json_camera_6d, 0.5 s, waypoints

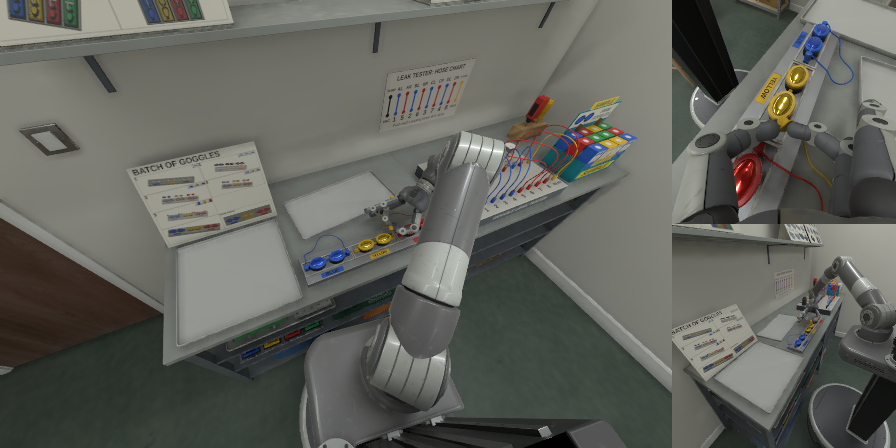R 207 14 893, -59 79 16, -70 -60 37, 8, tips 0 -18 158, 30 106 172, 0 14 161, -30 102 174. Base. Camera 1591, 0 -62 -78
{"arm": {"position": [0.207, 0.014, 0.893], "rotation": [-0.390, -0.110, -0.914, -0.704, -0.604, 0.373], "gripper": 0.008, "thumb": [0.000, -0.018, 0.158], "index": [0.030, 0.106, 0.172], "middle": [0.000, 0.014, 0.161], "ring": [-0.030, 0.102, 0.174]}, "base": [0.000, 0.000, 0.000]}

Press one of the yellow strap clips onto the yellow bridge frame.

{"arm": {"position": [0.215, 0.031, 0.892], "rotation": [-0.488, -0.295, -0.821, -0.448, -0.723, 0.526], "gripper": 0.000, "thumb": [0.000, -0.012, 0.155], "index": [0.030, 0.108, 0.171], "middle": [0.000, 0.005, 0.156], "ring": [-0.030, 0.108, 0.170]}, "base": [0.000, 0.000, 0.000]}
